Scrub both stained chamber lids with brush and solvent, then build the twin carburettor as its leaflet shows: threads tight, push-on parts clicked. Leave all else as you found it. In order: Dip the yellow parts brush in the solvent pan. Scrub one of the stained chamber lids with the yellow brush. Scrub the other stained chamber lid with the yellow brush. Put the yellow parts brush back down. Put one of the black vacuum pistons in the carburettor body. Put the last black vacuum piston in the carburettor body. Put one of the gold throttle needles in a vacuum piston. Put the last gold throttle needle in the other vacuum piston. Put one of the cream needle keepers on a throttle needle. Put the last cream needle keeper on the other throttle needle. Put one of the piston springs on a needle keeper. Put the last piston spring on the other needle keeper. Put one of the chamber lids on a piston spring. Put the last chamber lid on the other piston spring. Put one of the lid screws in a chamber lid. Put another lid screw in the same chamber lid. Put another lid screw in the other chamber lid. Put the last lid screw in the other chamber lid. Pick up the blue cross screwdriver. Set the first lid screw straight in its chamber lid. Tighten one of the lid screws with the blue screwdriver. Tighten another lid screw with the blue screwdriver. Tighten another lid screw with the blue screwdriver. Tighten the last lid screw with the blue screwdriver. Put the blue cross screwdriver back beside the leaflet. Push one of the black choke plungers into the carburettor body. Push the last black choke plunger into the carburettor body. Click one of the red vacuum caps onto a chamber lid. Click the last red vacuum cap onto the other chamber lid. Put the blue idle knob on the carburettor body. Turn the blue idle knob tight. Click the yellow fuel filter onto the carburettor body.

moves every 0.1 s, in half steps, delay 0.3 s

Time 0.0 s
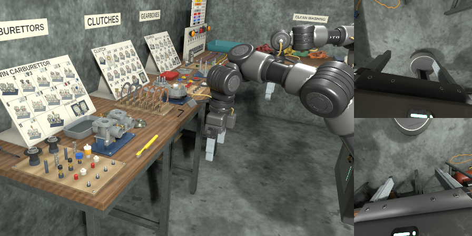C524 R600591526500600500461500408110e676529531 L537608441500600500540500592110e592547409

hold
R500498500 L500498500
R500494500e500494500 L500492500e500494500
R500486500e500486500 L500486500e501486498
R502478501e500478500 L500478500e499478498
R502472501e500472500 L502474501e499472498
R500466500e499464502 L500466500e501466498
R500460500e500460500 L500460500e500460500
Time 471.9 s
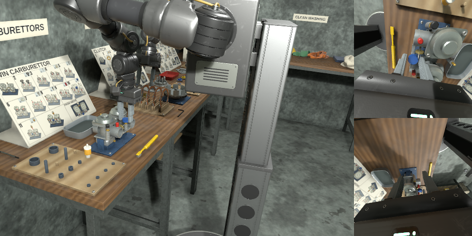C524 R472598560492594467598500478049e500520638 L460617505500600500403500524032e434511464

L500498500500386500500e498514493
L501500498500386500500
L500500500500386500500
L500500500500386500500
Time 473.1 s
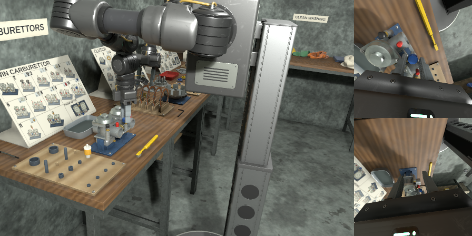C524 R472598560492594467598500478049e500520638 L460617505500600501563500423032e431522459

L502498501500388500500
L502500501500386500500e499504498
L498500499500386500500
L498500499500394500500
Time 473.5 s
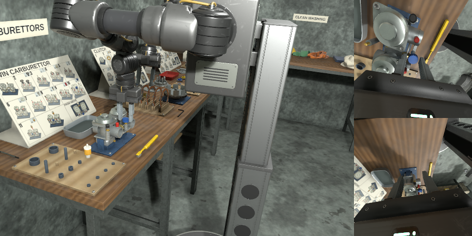C524 R472598560492594467598500478049e500520638 L460617505500600500600500495032e431521459

L501500498500432500500
L501500498500474500500
L502500501
hold
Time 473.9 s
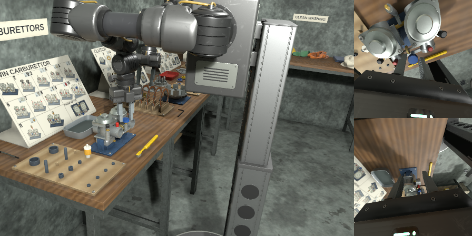C524 R472598560492594467598500478049e500520638 L460617505500600500579500561032e431524458

hold
hold
L500500500500500500468
hold
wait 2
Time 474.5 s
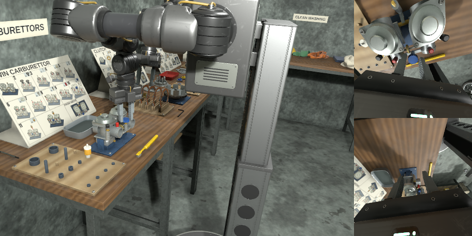C524 R472598560492594467598500478049e500520638 L460617505500600500578500562032e431524458

hold
hold
L500500500500524500500
L500500500500570500500e501488504
L500502500500602500500
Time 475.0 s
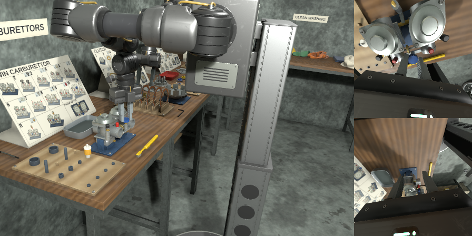C524 R472598560492594467598500478049e500520638 L460617505500600500578500562024e431524458

L500502500500612500500
L500502500500614500500e504480509
L500502500500614500500
L500502500500616500500
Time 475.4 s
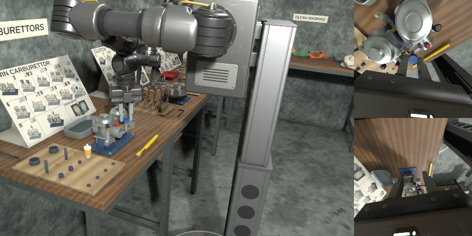C524 R472598560492594467598500478049e500520638 L460617505500600500599500515024e431522459

L501502498500614500500
L501502498500616500500
L501502498500614500500e507480512
L501502498500614500500
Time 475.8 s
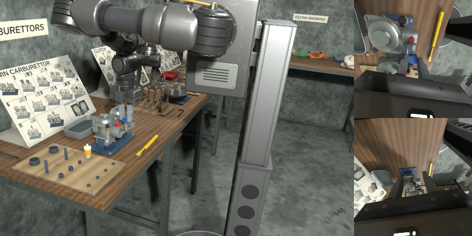C524 R472598560492594467598500478049e500520638 L460617505500600500577500436024e432518460

L501502498500614500500
L501502498500614500500
L501502498500614500500
L501502498500616500500e508480515
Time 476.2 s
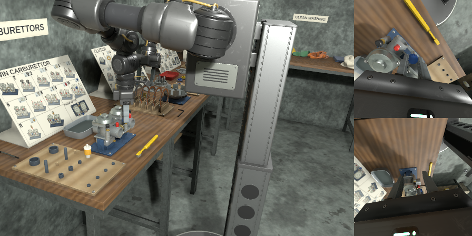C524 R472598560492594467598500478049e500520638 L460617505500600500504500400024e433514462

L501502498500616500500
L501502498500616500500
L501502498500616500500
L501502498500614500500
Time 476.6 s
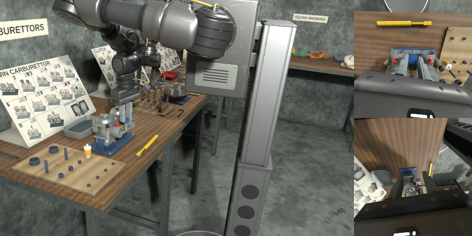C524 R472598560492594467598500478049e500520638 L460617505500600500429500429024e434510465

L501502498500614500500e510482515
L501502498500614500500
L501502498500616500500
L501502498500614500500e500504500
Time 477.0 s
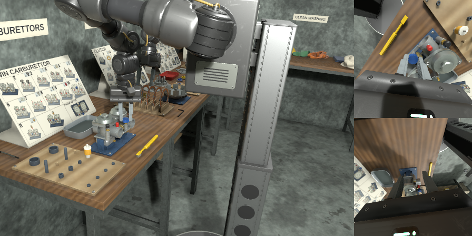C524 R472598560492594467598500478049e500520638 L460617505500600500400500505024e435507467

L501502498500614500500
L501502498500614500500
L501502498500614500500
L501502498498614499500
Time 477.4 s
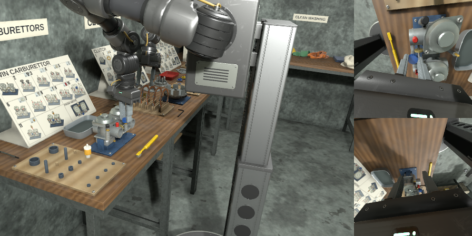C524 R472598560492594467598500478049e500520638 L460617505500600500437500578024e436505467

L501502498498616499500
L501502498500590500500
L501502498500544500500
hold
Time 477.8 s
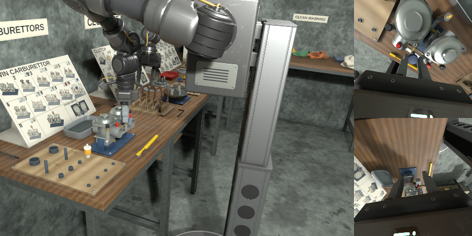C524 R472598560492594467598500478049e500520638 L460617505500600500516500599024e437503469

hold
L501502498500500500510
L501502498500500500508
hold
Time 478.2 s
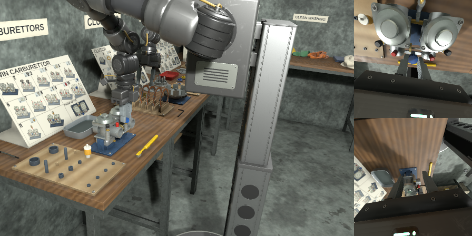C524 R472598560492594467598500478049e500520638 L460617505500600500544500590024e438502470

hold
L500500500500490500500
L499498502500450500500
L500498500500408500500e495510494
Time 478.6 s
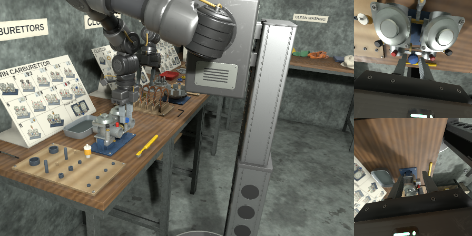C524 R472598560492594467598500478049e500520638 L460617505500600500545500589032e438503470

L500500500500384500500
L500500500500382500500
L500500500500382500500
L500500500500380500500e493516490
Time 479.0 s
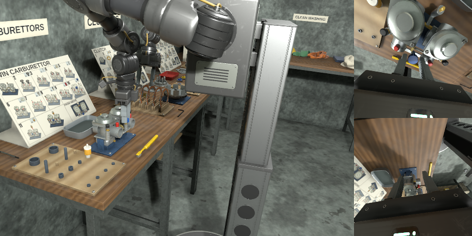C524 R472598560492594467598500478049e500520638 L460617505500600500490500599032e436504468

L500500500500380500500
L500498500500380500500
L502500501500380500500
L501500498500380500500e497514495
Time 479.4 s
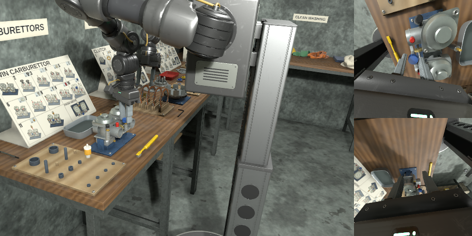C524 R472598560492594467598500478049e500520638 L460617505500600500417500556032e435508466

L500500500500380500500
L500500500500388500500
L500500500500430500500
L500500500500474500500
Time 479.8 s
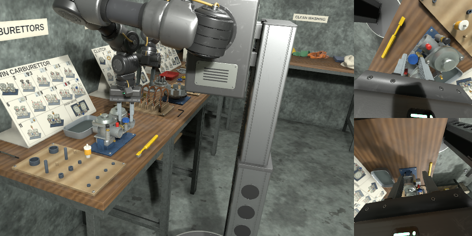C524 R472598560492594467598500478049e500520638 L460617505500600500404500473032e433512463

hold
hold
L500500500500500500468
hold
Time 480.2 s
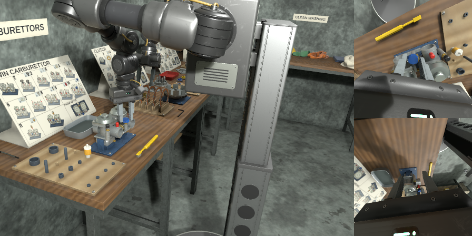C524 R472598560492594467598500478049e500520638 L460617505500600500417500444032e433514463

hold
hold
L501500498500508500500
L501500498499548502500
L501500498500592500500
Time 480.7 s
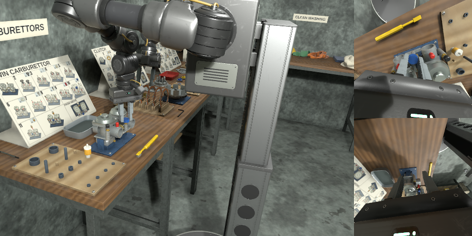C524 R472598560492594467598500478049e500520638 L460617505500600500417500444024e433514463

L501500498500616500500e505478510
L501500498500620500500
L501500498500620500500
L501500498500620500500
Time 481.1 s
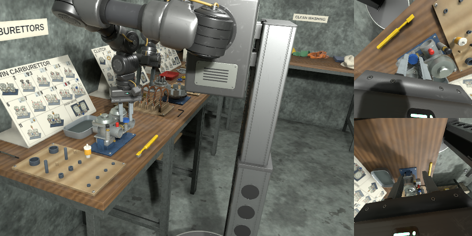C524 R472598560492594467598500478049e500520638 L460617505500600500401500485024e434511464

L501500498500620500500e509480513
L501500498500620500500
L501500498500618500500
L501500498500620500500e512478516
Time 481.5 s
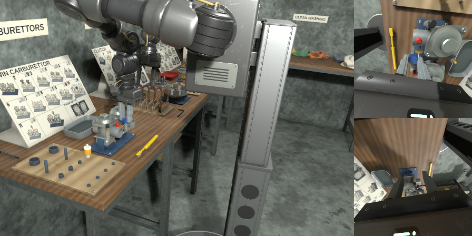C524 R472598560492594467598500478049e500520638 L460617505500600500425500567024e435507466

L501500498500622500500
L502500499500614500500
L502500499500574500500
L501500498500532500500
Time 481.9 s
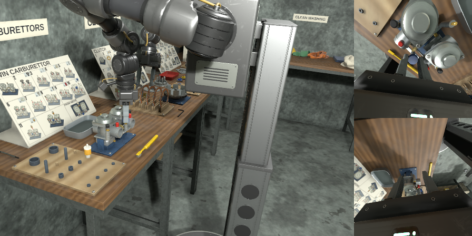C524 R472598560492594467598500478049e500520638 L460617505500600500502500600025e437503469

hold
hold
L500500500500500500510
L500500500500500500508
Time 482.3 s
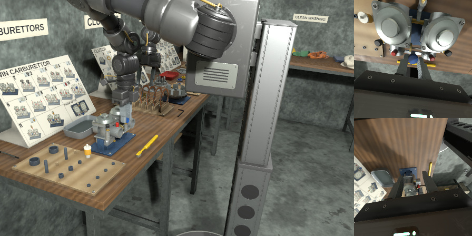C524 R472598560492594467598500478049e500520638 L460617505500600500544500590024e438502470

hold
hold
L500496500
L500476500
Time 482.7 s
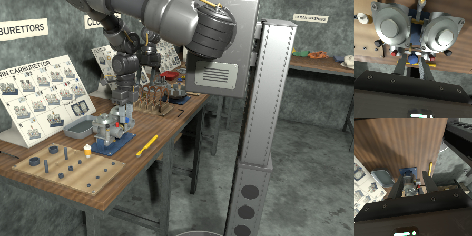C524 R472598560492594467598500478049e500520638 L460617505500600500544500590032e438502470

L499454498
L497442497500490500500
L493442494500476500500
L486456485500450500500
L476476476498426499500e492482464
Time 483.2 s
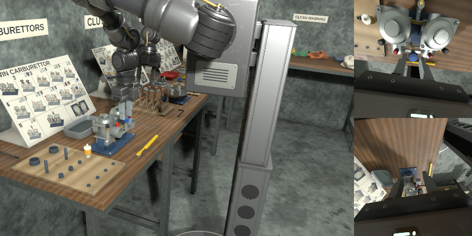C524 R472598560492594467598500478049e500520638 L460611505500600500543500590032e438495467

L471492473500416500500e488496463
L469500470500414500500e483506458
L468506468500414500500e482512455
L466508467500414500500e484514456
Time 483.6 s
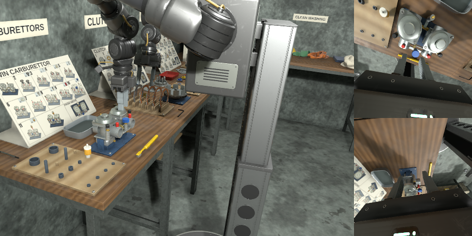C524 R472598560492594467598500478049e500520638 L456603502500600500503500600032e437491460

L466512467500414500500e484516456
L466516465500414500500e484520456
L465518465500416500500e485522458
L464520467500414500500
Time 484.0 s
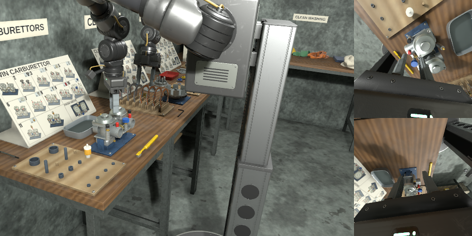C524 R472598560492594467598500478049e500520638 L449604495500600500444500583032e434494450

L464524467500414500500
L466528465500414500500
L466530467500414500500
L467532470500414500500e488552455
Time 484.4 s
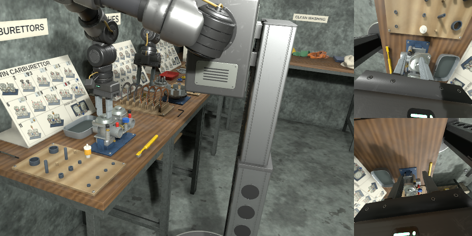C524 R472598560492594467598500478049e500520638 L442608488500600500406500534032e430499441

L467538470499412502500e489558453
L471542471499418502500e493552467
L479542479500442500500
L487538486500464500500
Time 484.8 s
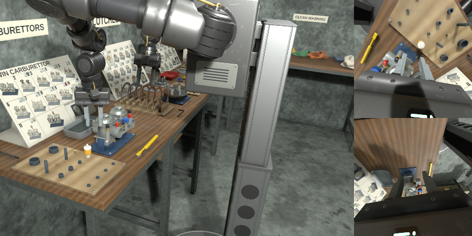C524 R472598560492594467598500478049e500520638 L435615481501600500404501471032e428510432

L493522494
L498508499499496502500
hold
hold
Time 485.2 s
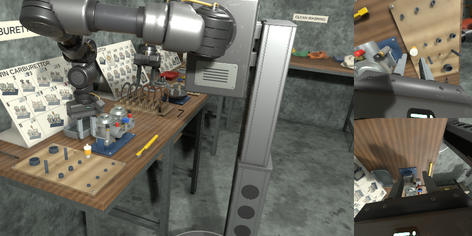C524 R472598560492594467598500478049e500520638 L431624477500600500422500437032e427517428

L500512500500500500482
L500526500
L502532501
L502528501
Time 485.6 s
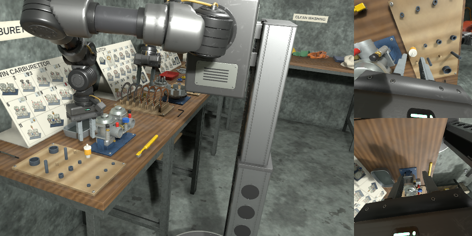C524 R472598560492594467598500478049e500520638 L430624477500600500422500437032e427518429

L500526500
L501522498e501524498
L501512498e500518492
hold
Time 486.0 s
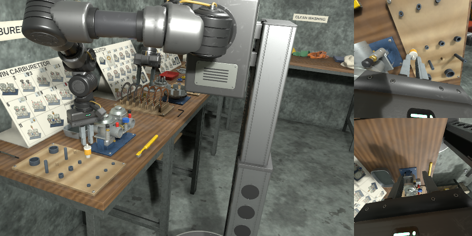C524 R472598560492594467598500478049e500520638 L430630477500600500422500437014e427523430

L500502500
hold
L500502500500500500486
hold
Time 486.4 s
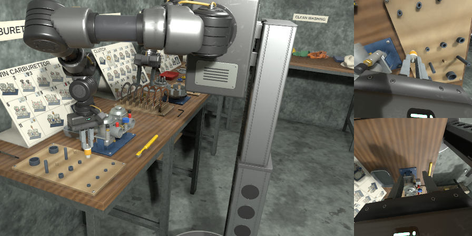C524 R472598560492594467598500478049e500520638 L431632477500600500422500437014e427525429

hold
hold
L500498500
L499480502
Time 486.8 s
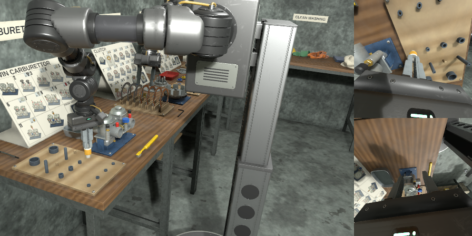C524 R472598560492594467598500478049e500520638 L431632477500600500422500437005e427525429

L499456504
L502428513500494500500
L505410526500486500500
L506404543498480499500
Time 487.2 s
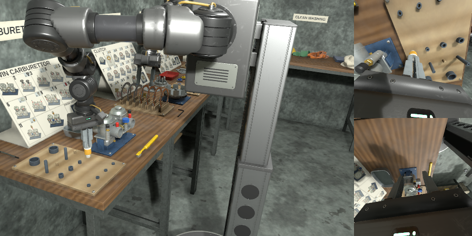C524 R472598560492594467598500478049e500520638 L430630477500600500422500437004e427522429

L505408560499476498500e509434548
L506420579500472500500
L507432592500468500500
L509452598500464500500
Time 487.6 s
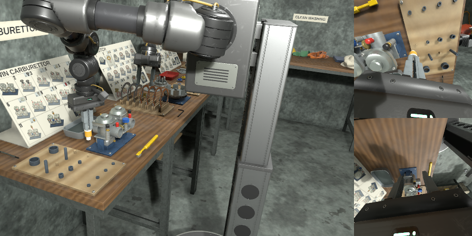C524 R472598560492594467598500478049e500520638 L431611484500600500430500429004e428509434

L511472599500462500500
L508496586500466500500
L506514564500474500500
L504528537502486501500
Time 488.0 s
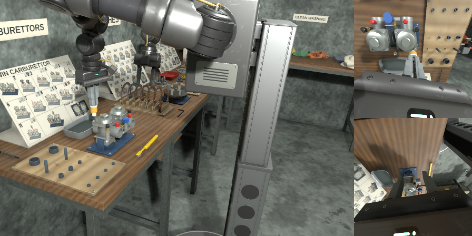C524 R472598560492594467598500478049e500520638 L433599503500600500449500414004e431503451

L502530515502494501500
L499526502
L498520499
L500516500
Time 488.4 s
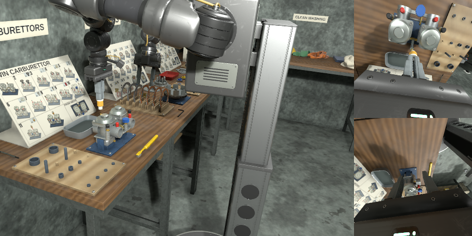C524 R472598560492594467598500478049e500520638 L434602515500600500464500407004e433508460

L502516501
hold
L501506498
hold
